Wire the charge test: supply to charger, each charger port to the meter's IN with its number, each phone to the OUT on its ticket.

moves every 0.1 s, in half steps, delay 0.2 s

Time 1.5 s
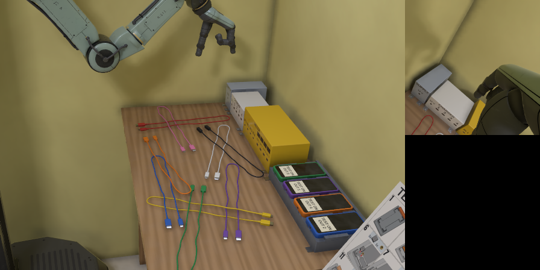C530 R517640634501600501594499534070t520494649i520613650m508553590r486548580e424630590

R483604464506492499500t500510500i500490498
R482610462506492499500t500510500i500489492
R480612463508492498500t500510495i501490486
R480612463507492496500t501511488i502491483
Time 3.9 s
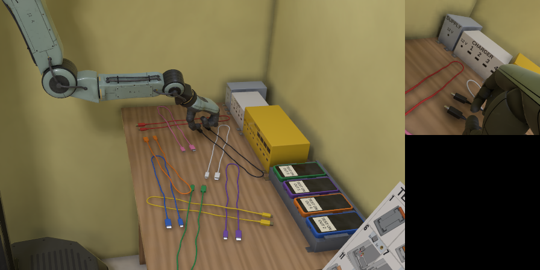C530 R508704615502599513588492547001t522542628i524571630m508552590r486548580e398642573

R501522506498516501500t500499500
R500524504498514501500
R499522503498510501500
R501518502
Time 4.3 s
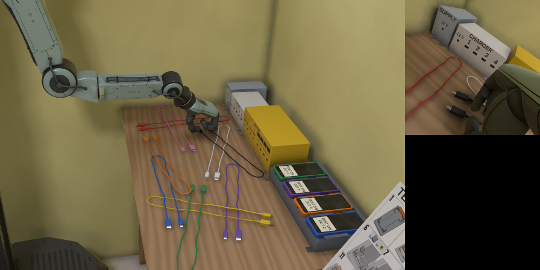C530 R508708616502599513593493537003t522541628i524573631m508552590r486548580e398642574

R500512500500502500500
R500508500
hold
hold
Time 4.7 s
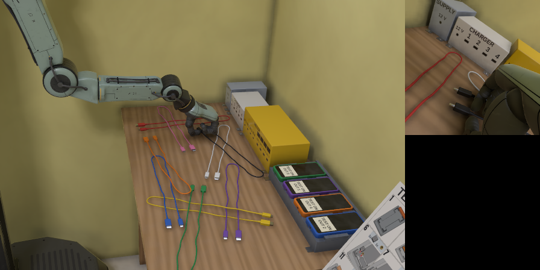C530 R508711617502599512594494534003t522540628i524573631m508552590r486548580e398642574

R502502499t500500501
R504500500t500501501i500498500
Rt500504501i501495500
Rt500505500i501495500
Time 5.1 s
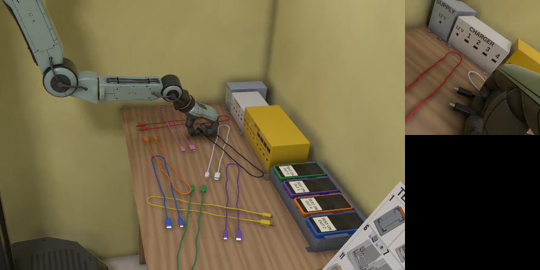C530 R509711617502599512594494534003t522540628i524572631m508552590r486548580e398642574

Ri501495500
Rt500503500i500495500
Rt500503500i500495499
R500500500t500503500i500499499
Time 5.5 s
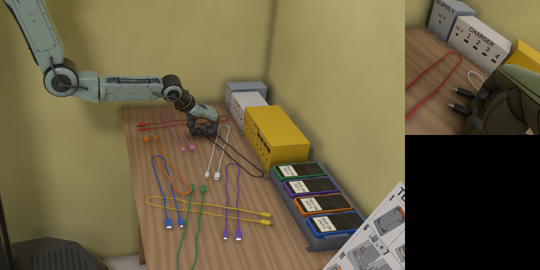C530 R509711617502599512594494534000t522545628i525567631m508552590r486548580e399642574

R500492500t501505497i501493496m500500499r500500498
R500480500t501503498i501495498m500500497r500500497
R500468500i501495498r500500497
R500460500m500500498
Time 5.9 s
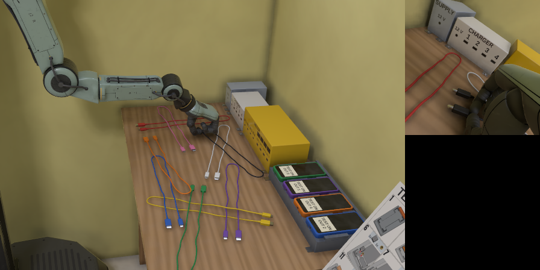C530 R509709617502599512594494534000t522546629i525564631m508552588r486548578e398642574

R500464500
R500474500m500500499r500500499
hold
hold
